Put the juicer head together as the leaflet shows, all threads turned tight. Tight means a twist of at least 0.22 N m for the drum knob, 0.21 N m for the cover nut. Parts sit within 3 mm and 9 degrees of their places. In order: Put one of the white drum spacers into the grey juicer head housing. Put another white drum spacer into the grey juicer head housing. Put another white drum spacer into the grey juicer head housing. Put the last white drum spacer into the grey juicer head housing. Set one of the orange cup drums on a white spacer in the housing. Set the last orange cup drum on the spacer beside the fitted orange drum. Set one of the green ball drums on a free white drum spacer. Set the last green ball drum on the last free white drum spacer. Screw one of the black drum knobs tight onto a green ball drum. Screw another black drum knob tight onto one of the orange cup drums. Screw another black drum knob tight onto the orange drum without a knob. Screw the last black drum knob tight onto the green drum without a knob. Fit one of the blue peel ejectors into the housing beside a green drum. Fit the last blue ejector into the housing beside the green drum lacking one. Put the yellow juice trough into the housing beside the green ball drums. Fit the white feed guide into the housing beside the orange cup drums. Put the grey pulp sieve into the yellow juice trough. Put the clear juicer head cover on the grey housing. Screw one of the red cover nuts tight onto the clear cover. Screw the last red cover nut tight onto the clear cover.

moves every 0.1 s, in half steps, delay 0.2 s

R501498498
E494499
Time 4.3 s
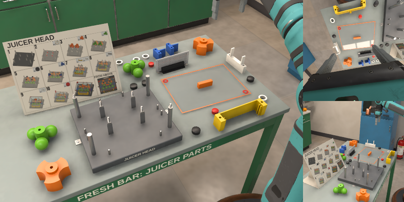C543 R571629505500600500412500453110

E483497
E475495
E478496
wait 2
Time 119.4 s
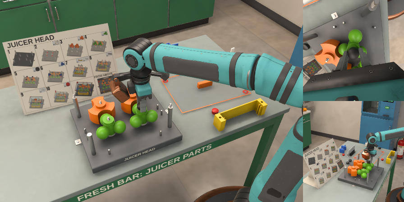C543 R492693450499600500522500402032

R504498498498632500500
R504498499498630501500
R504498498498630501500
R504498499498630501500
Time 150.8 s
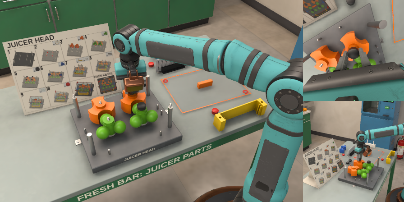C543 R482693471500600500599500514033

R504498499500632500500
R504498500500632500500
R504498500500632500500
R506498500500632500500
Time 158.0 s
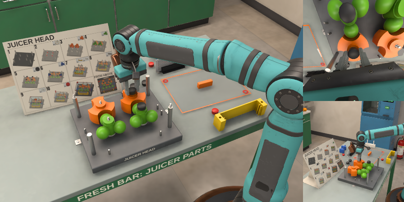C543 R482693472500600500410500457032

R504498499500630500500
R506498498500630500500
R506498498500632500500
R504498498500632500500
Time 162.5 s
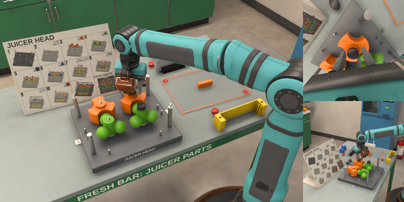C543 R482693471500600500600500495048

R504498499500590500500
R504498499500622500500
R504498498500630500500
R504498499500632500500
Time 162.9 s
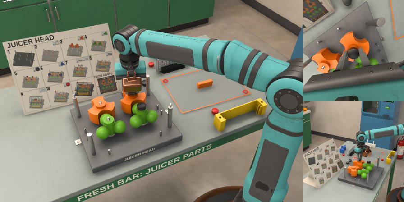C543 R482693471500600500600500504033

R504498499500632500500
R504498500500632500500
R504498499501632501500
R506498499502632501500
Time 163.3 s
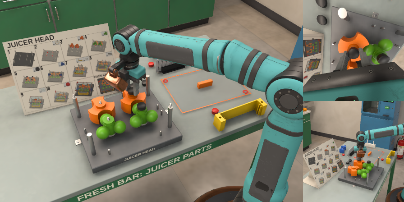C543 R482693471500600500572500431033

R504498500502632501500
R504498499502632500500
R504498500502632500500
R506498499502632500500
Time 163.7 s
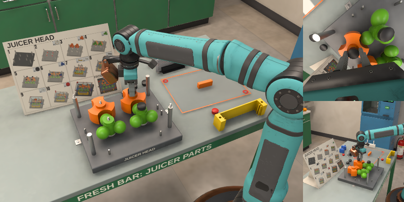C543 R482693471500600500498500400033

R504498500502630499500
R504498499500630500500
R506498500500624500500
R505498499500616500500
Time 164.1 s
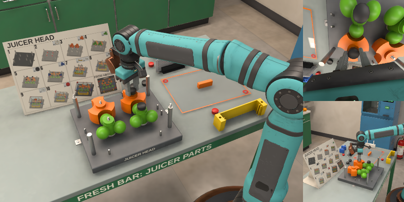C543 R482693471500600500426500433033

R504498499502600501500
R504498499502584500500
R504498498500568500500
R506498499500554500500
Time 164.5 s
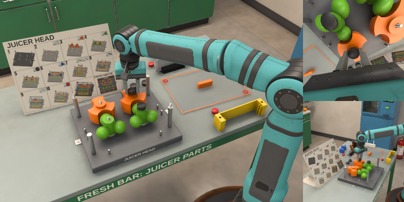C543 R482693471500600500400500498033

R506498499500536500500
R506498498500520500500
hold
hold
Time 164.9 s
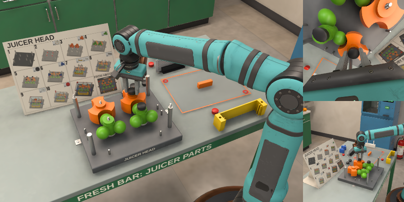C543 R482693471500600501406500533033

R506498498500508500500
R506498498500544500500
R506498500500586500500
R504498500500616500500
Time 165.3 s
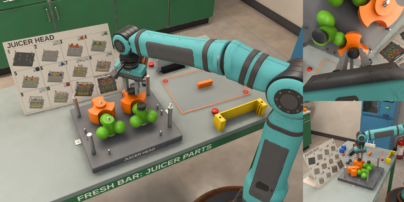C543 R482693471500600501407500537033

R504498499500618500500
R504498499500584500500
hold
hold
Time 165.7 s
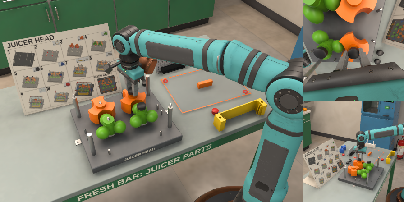C543 R482693471500600500444500583033

hold
hold
R504498500502548501500
R504498500502594501500
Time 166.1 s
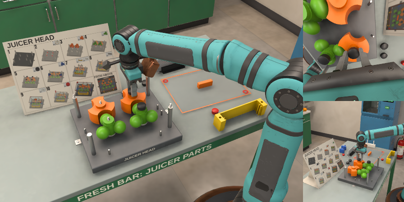C543 R482693471500600500459500591033

R504498500502624501500
R504498499500622500500
R506498500500586500500
R506498499500544500500
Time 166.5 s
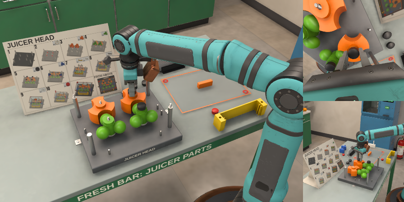C543 R482693471500600500502500600033

hold
hold
hold
R502498499500500500500
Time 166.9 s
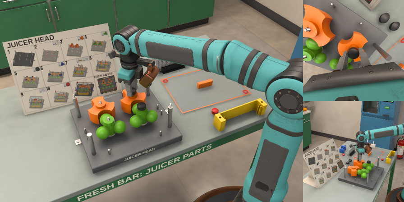C543 R482693471500600500539500592033

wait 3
R504498500500458500516
R506498500500414500500
R506498498500382500500
R504498497502374500500
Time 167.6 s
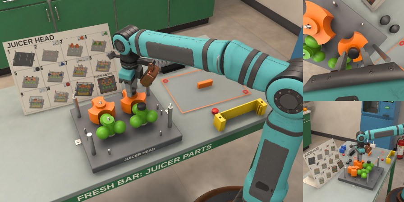C543 R482693472500600500525500597049

R502498498502372500500
R502498500500374500500
R502496501500374500500
R501496498500374500500
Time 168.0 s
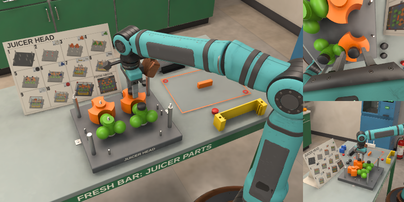C543 R482694471500600501449500586049

R501496499501372499500
R502498499502374499500
R502498499500374500500
R502498498500374500500
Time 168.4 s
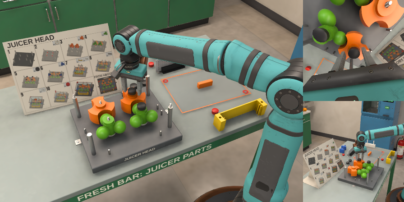C543 R482693472500600501403500523049

R502498498500374500500
R502498499500374500500
R503498499500374500500
R503496500500372500500
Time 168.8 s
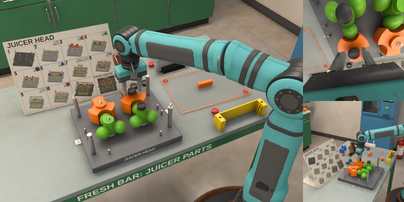C543 R482694471500600501415501447049

R503496500500372500500
R502498499499374498500
R502498499499374498500
R502498498500374500500
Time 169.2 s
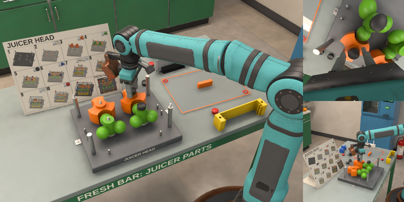C543 R482693472500600501480501402049

R502498498500374500500
R502498499498374499500
R503498499498374499500
R503496500498378499478
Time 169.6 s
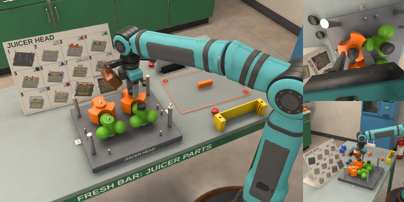C543 R482694471500600501556501417049

R503496500500444500500
R502498499500528500500
R506498498500594500500
R504498498500618500500
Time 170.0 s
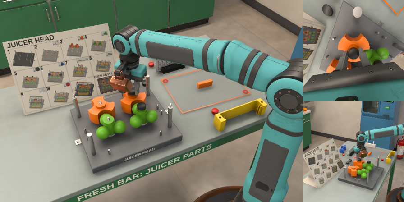C543 R482693472500600500592500460033

R503498498500624500494
R504498498501626501500
R504498498502626501500
R504498500502624501500
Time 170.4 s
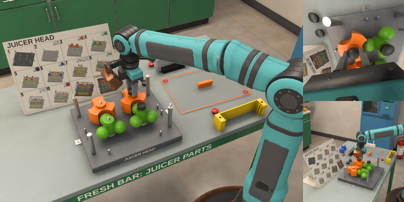C543 R482694472500600500544500410033

R504498499502624500500
R504498500500626502500
R502498500500626502500
R503498501501626502500
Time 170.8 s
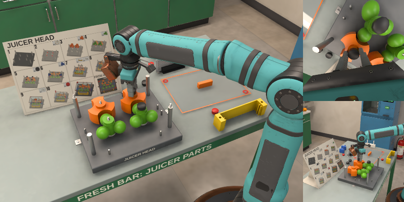C543 R482694471501600500469501405034

R501498502503626500500
R501498501500626500500
R503496502500618500500
R504496501500610500500
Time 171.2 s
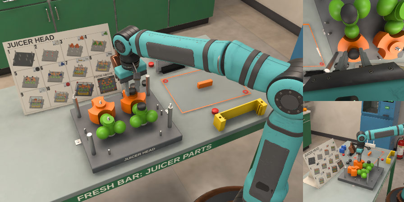C543 R482694471500600500411500454034

R504496501502596500500
R506496500502582500500
R506498499500566500500
R506498499500552500500
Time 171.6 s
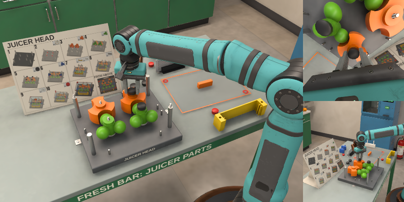C543 R482694471500600501401500517034

R506498500499534498500
hold
hold
hold
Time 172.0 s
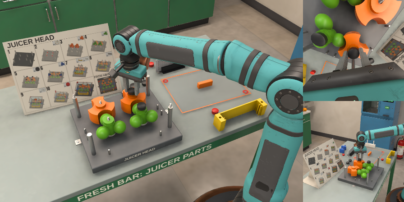C543 R482694472500600501411499545033

R504498500500528500500
R504498500500550500500
R505498497500546500500
R505496497499526498500
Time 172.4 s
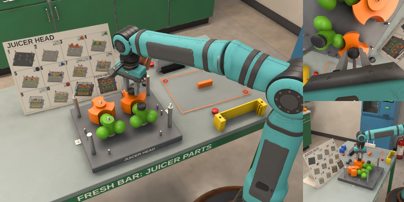C543 R482694472500600501415499553033

hold
R504496499
hold
R503498500500500500500
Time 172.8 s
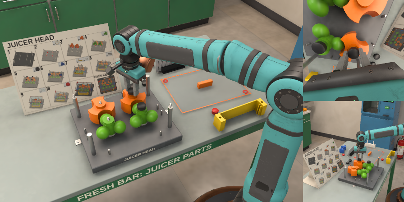C543 R482694472500600500424500565033

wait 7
R502498499500500500512
hold
R504496499500502500500
hold
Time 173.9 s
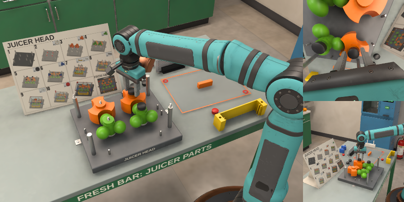C543 R482694472500600500424500565045

hold
R503496497
R503492497
R503476500
R504456507500498500510
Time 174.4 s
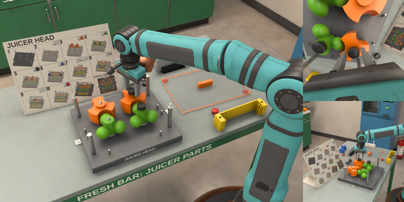C543 R482693472500600500425500566045

R507438523500492500500
R514430543500486500500
R521442574500478500500
R528462601500470500500
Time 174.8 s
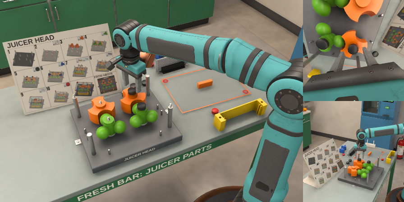C543 R483687473500600500424500565055

R531494614500466500500
R531522614500466500500
R528556602500470500500
R523586587502474499500
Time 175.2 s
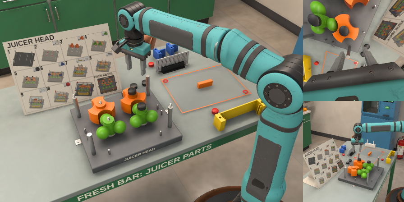C543 R487680489500600500414500551055

R520608572502476499500
R517618562502480499500
R515610552501484502500
R512590542501488502500
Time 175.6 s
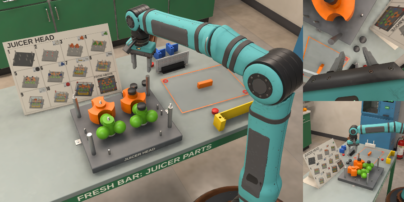C543 R491693506500600500406500535055

R509560529502490499500
R506532515502494499500
R504514505
hold
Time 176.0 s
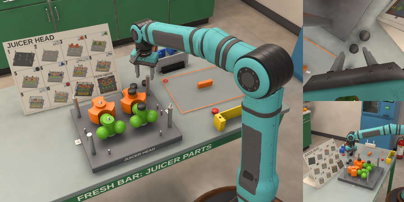C543 R493711515500600500403500526055

hold
hold
hold
R499508498
R499520496
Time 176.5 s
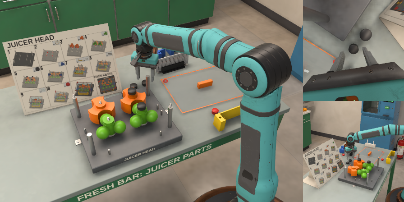C543 R493713516500600500403500525055

R501528498
R501526498
R501520498
R501512498500500500462
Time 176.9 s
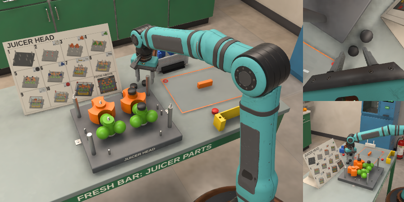C543 R493717516500600500403500525055

R502504499
hold
hold
hold
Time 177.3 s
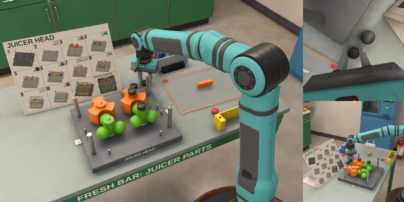C543 R493719516500600500403500525032

R499494498
R499486498500496500500
R498466492500488500500
R495446487500476502500
R486418476500456502500
R480400467500436500500
